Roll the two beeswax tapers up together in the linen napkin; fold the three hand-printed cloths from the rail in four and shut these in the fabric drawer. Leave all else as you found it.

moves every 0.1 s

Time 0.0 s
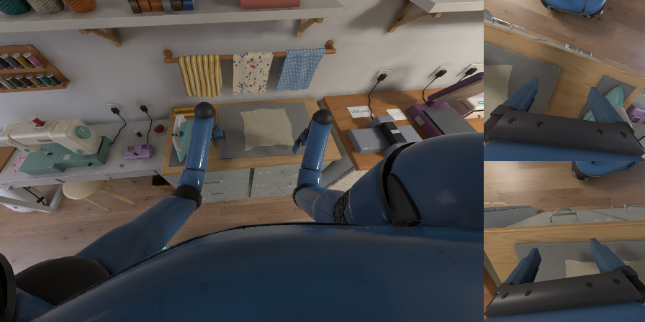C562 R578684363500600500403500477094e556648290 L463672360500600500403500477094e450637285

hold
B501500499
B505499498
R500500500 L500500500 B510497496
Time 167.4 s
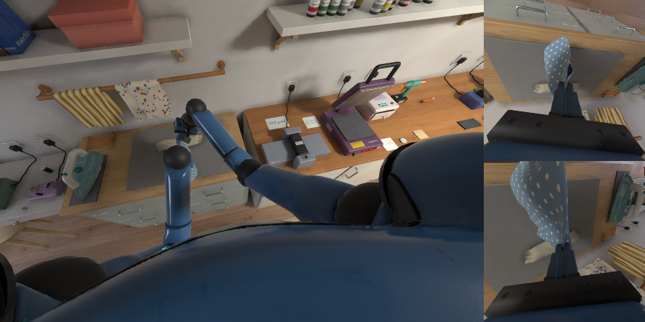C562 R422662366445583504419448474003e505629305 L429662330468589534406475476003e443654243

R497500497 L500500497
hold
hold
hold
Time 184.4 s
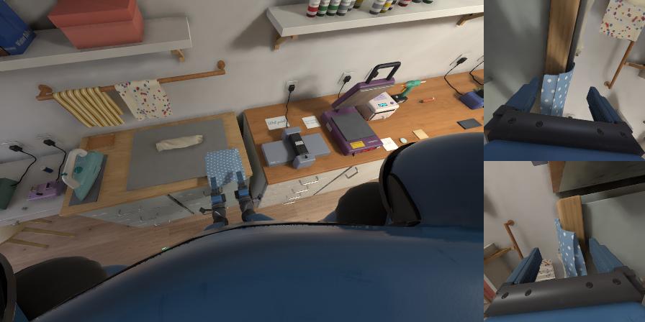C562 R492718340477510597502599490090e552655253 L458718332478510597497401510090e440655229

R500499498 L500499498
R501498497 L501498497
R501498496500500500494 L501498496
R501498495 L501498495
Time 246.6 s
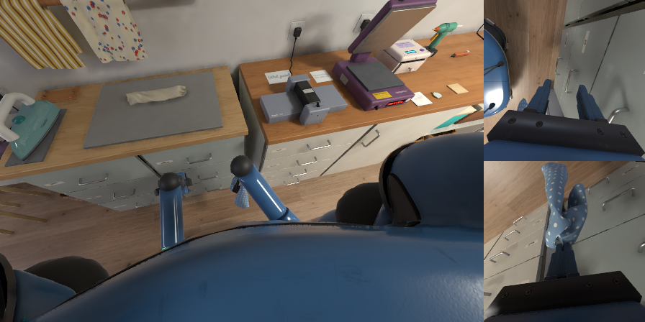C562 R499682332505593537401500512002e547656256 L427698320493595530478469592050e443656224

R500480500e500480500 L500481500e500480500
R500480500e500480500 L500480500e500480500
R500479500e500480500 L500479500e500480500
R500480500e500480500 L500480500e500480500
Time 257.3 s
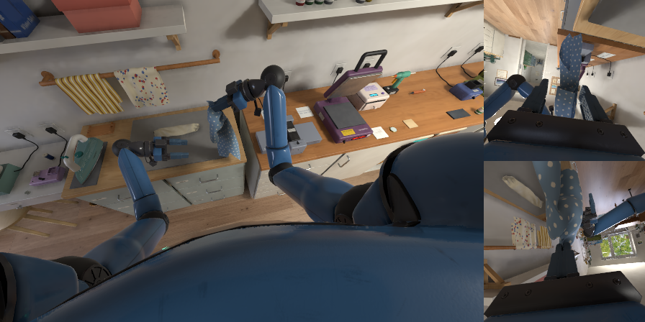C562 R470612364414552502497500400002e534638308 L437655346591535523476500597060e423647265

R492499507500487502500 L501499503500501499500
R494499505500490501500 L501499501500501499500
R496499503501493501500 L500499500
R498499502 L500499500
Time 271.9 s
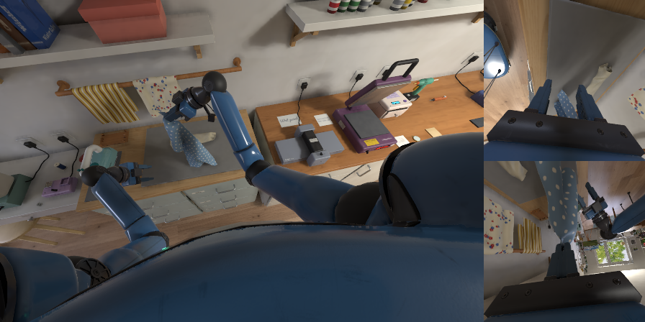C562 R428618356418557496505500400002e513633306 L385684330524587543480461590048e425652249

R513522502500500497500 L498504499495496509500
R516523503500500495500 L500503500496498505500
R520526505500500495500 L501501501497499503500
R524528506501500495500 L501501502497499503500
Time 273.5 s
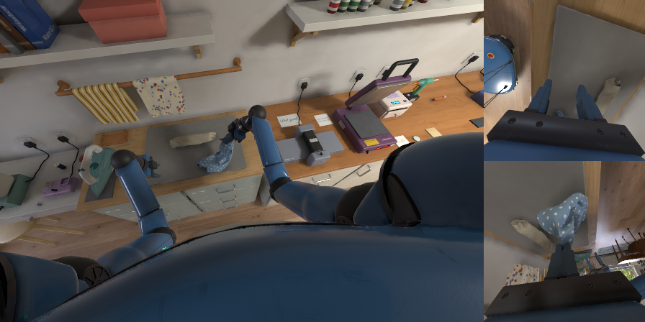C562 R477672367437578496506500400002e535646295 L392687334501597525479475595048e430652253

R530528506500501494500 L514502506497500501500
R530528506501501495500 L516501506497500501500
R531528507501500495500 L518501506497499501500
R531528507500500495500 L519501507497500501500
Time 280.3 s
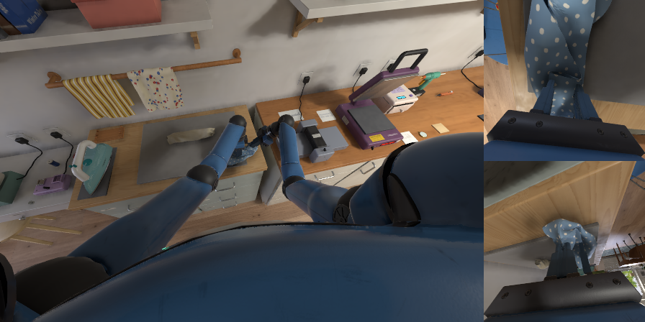C562 R510691375436576497505500400002e547646296 L493699370500600500484500599038e465623297

hold
hold
hold
Le500504499
L500501500
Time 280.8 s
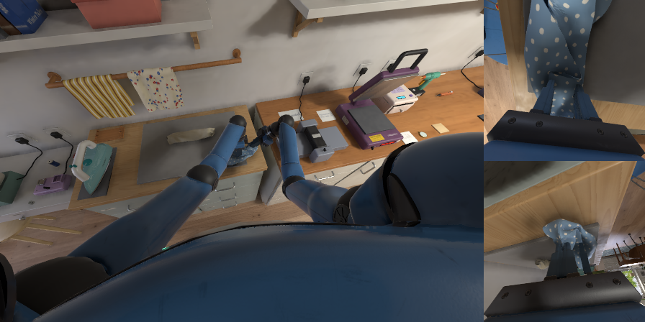C562 R510691375436576497505500400002e547646297 L492699370500600500484500599038e465623297

L500503499
L500503500
L500504500
L501504500
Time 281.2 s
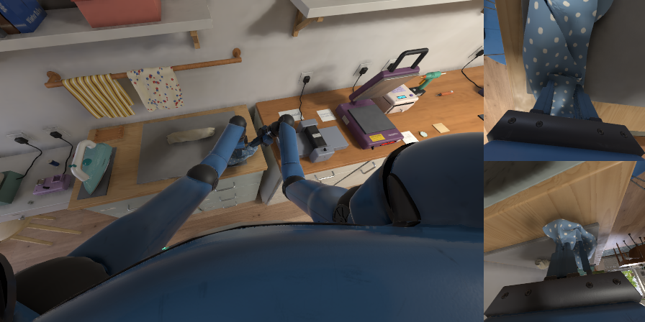C562 R510690375436576497505500400002e547646297 L493699370500600500484500599038e466623297

L501505500
L500505500
L500504500
L500504499
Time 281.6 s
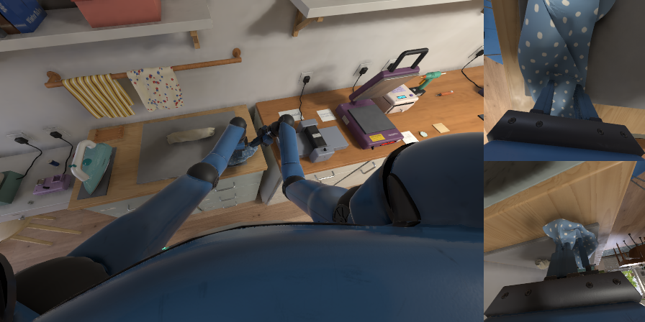C562 R510690375436576497505500400002e547646297 L493702370500600500484500599038e466621298

L500504499
L500504499
L500504499
hold
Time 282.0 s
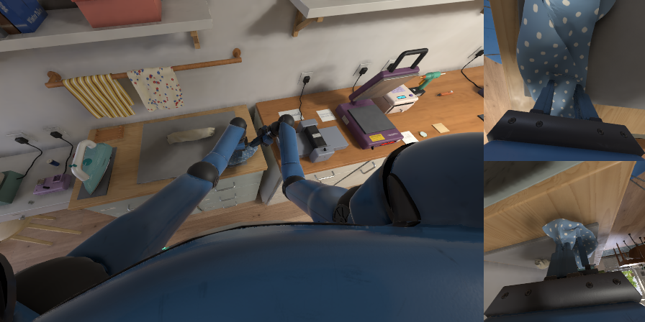C562 R510690375436576497505500400002e547646297 L493702371500600500484500599038e466621299

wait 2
L500504499
L500504499500500500493
L500503499
hold
L500503499499500499504
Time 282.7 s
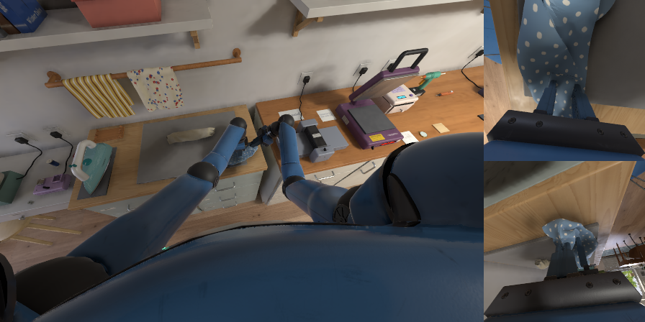C562 R510690375436576497505500400002e547646297 L493702371500600500484500599032e466621298

R500500500 L500503499499500500493
L500503499500500500500
hold
L500503499500500500504
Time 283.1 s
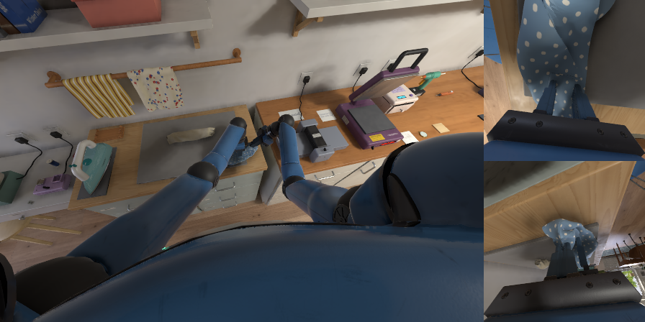C562 R510690375436576497505500400002e547646297 L493702371500600500484500599032e466621299

hold
L500503499499500500493
hold
hold
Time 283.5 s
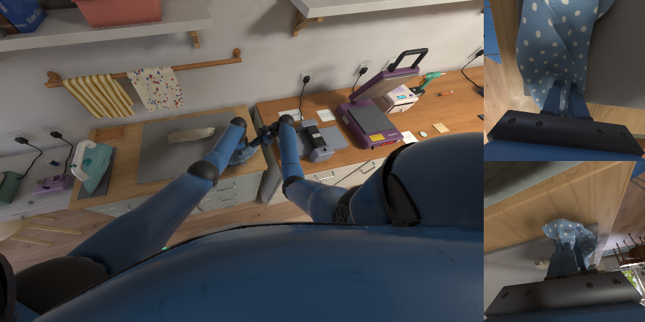C562 R510690375436576497505500400002e547646297 L493702371500600500484500599020e466620299

L499503498500500499493
hold
L500503498500500500494
hold
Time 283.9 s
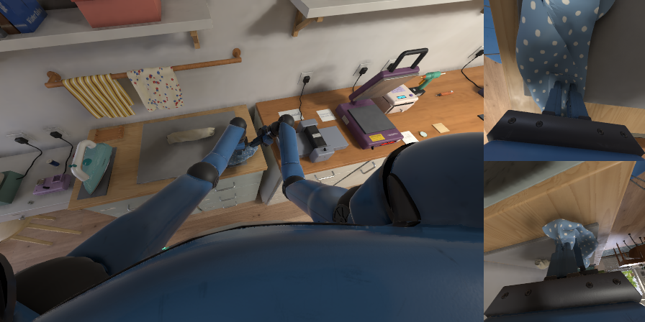C562 R510690375436576497505500400002e547646297 L493702371500600501484499599016e466621298

L499503499499500500494
hold
hold
hold
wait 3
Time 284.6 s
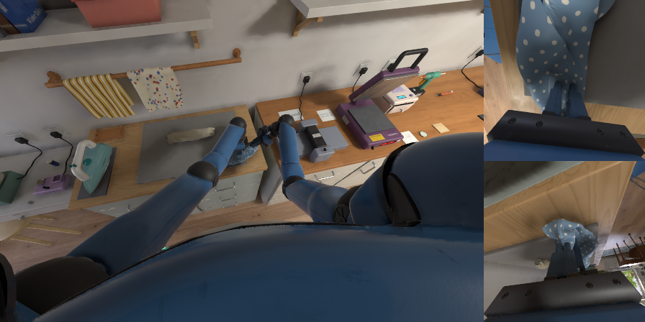C562 R510690375436576497505500400002e547646297 L493702371500600500484500599015e466621299

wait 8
L499502499
hold
L499502499500500500490
hold
hold
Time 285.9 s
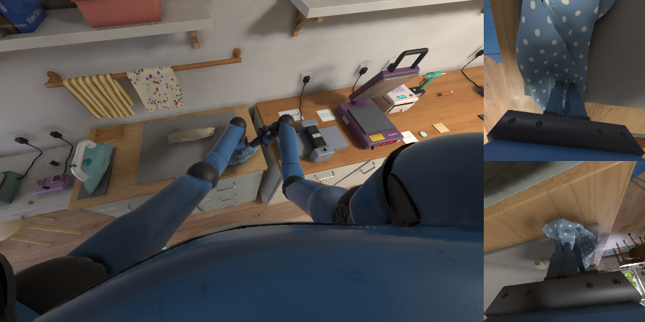C562 R510690375435576497505500400002e547646297 L493702371501600500484500599013e466621298

L499502499500500500493
L499503499500500500494
L499504498499500501494
hold
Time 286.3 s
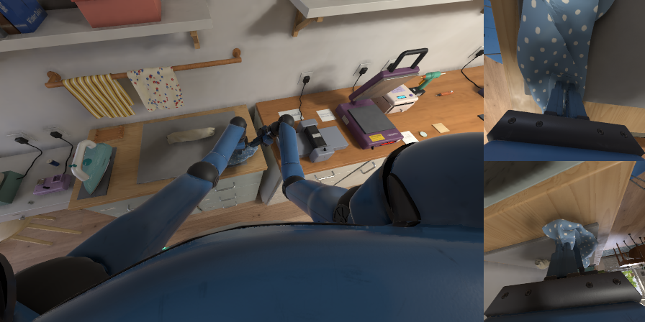C562 R510690375435576497505500400002e547646297 L493701371500600500484500599012e466621299

hold
hold
L499504498500500500500
hold
hold
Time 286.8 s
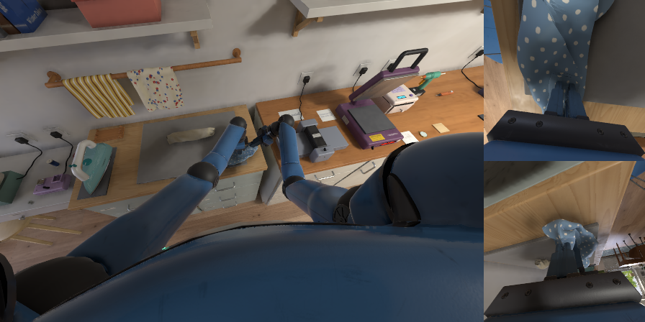C562 R510690375436576497505500400002e547646297 L493701371500600501484499599012e466621299

hold
L498504498
L498503498
L498503498
L498502498
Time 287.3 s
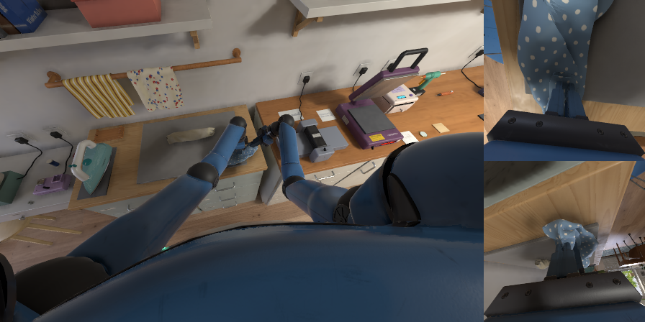C562 R510690375435576497505500400002e547646297 L493701371501600501484500599010e466621298

L498502498
L498502499
L498502499
L499498500
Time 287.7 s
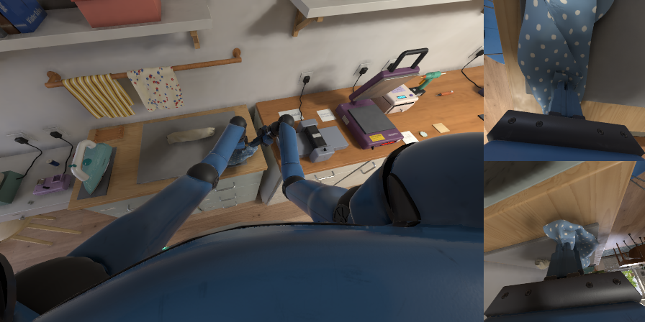C562 R510690375435576497505500400002e547646297 L493700371500600500484500599004e466622298

L499497499
L500495499
L500495499
hold
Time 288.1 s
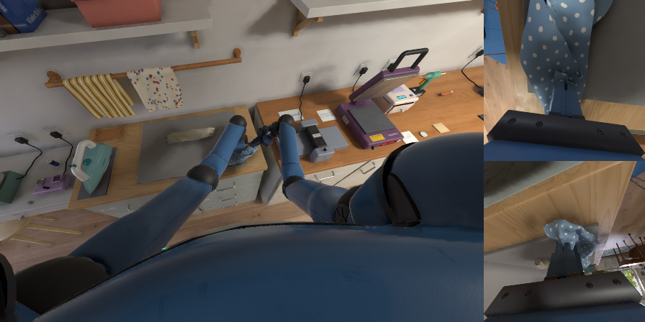C562 R510690375435576497505500400002e547646297 L493699370500600500484500599003e465623297

hold
hold
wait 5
L500500500500500500497
hold
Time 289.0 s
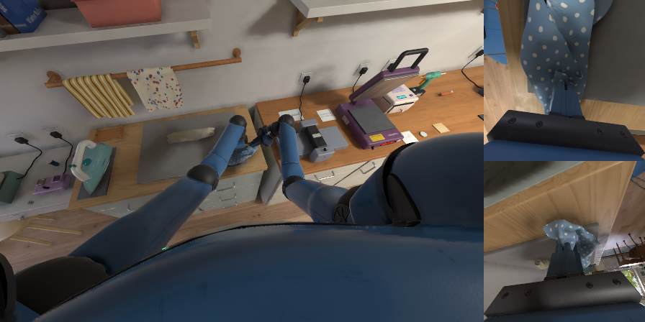C562 R510690375436576497505500400002e547646297 L493699370500600500484500599003e466623297

hold
hold
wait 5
R500494500500503499500 L498493499501499500500
R499487501500506499500 L495485498502498500500
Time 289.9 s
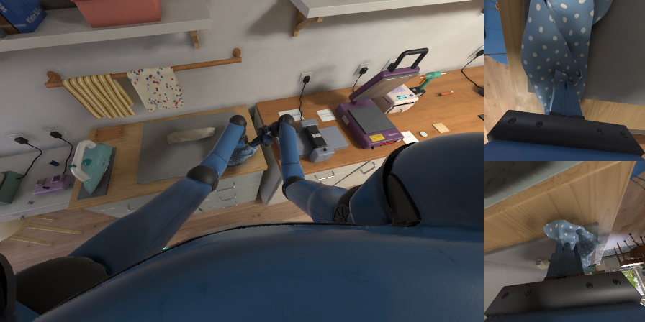C562 R510689375436577498503500400002e547646296 L492697370500600501484499599002e465624295

R498482501500508498500 L491479496503497501500
R497479502499510498500 L489475495504495502500
R495476503499512499500 L487472495506493502500
R493475505500512499500 L485470494508491503500
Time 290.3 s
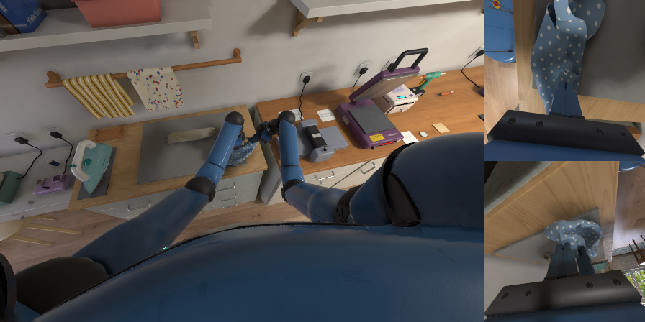C562 R509680376438578507487499401002e546647293 L488687368498600508477492597002e462632289

R490476506500512499500 L482470494510488504500
R487476508500513500500 L480471494510487505500
R484476509500513500500 L479471494510487505500
R483475509500513500500 L480471494511487505500
